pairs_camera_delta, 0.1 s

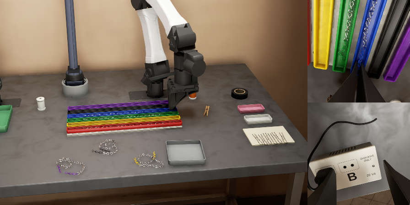R -540 61 1356, 6 85 53, 99 -9 5, 75. L 59 12 1625, 4 88 47, -16 -46 88, 4. Camera 1650, 0 -89 -47

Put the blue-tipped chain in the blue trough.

R: position x=+0 y=+0 z=+0 | L: position x=+0 y=+0 z=+0 grip=+15
